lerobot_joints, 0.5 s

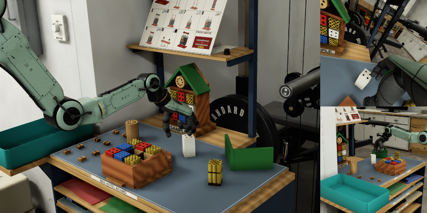R joints 8 23 76 -10 -64 30, 742 -104 837, 7 12 -99, 83 -56 -1, 61, tips 19 16 149, 31 96 150, 8 97 150, -13 48 80. Torso joints 687. Base. Camera -482 -1098 1473, 71 63 -32, 65 -76 -6
{"j1.pos": 8.4, "j2.pos": 23.4, "j3.pos": 76.2, "j4.pos": -10.0, "j5.pos": -63.7, "j6.pos": 30.1, "grip.pos": 53, "thumb_x.pos": 19.3, "thumb_y.pos": 15.8, "thumb_z.pos": 148.7, "index_x.pos": 30.7, "index_y.pos": 95.6, "index_z.pos": 149.9, "middle_x.pos": 8.3, "middle_y.pos": 96.5, "middle_z.pos": 150.2, "ring_x.pos": -13.3, "ring_y.pos": 48.3, "ring_z.pos": 79.8, "t1.pos": 687.2, "forward.pos": 0.0, "left.pos": 0.0, "turn_left.pos": 0.0}

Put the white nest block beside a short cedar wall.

{"j1.pos": 6.9, "j2.pos": 32.7, "j3.pos": 58.4, "j4.pos": -16.0, "j5.pos": -56.1, "j6.pos": 42.8, "grip.pos": 53, "thumb_x.pos": 19.5, "thumb_y.pos": 15.0, "thumb_z.pos": 148.7, "index_x.pos": 30.7, "index_y.pos": 96.5, "index_z.pos": 149.9, "middle_x.pos": 8.2, "middle_y.pos": 96.6, "middle_z.pos": 150.2, "ring_x.pos": -13.2, "ring_y.pos": 48.3, "ring_z.pos": 79.9, "t1.pos": 687.2, "forward.pos": 0.1, "left.pos": 0.0, "turn_left.pos": 0.0}
